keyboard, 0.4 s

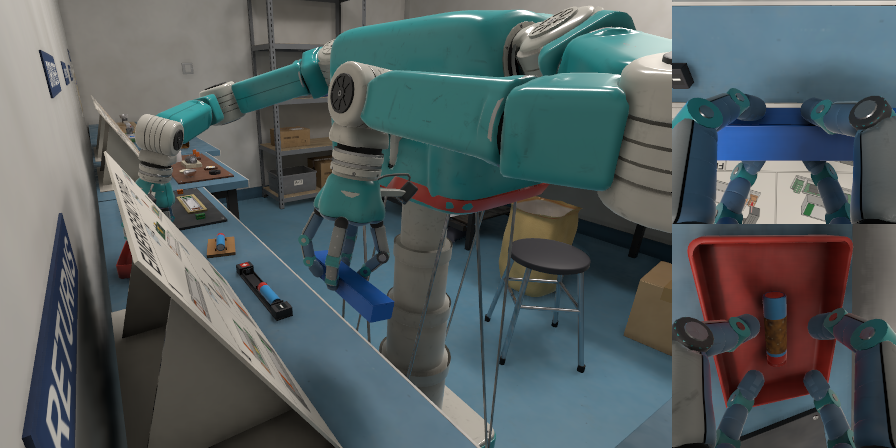R -392 320 754, -26 96 -8, -87 -20 45, 48, tips 0 -31 123, 30 0 123, 0 30 123, -31 0 123. L 1 240 446, -16 98 -7, 96 13 -25, 37, tips 0 25 122, 26 0 122, 0 -26 122, -26 0 122. Base. Camera 373, 0 36 93, 100 1 0

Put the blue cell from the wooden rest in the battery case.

R> d48 r65 w15 k6 e1 j1 z2 L> x15 ring 0 -1 1
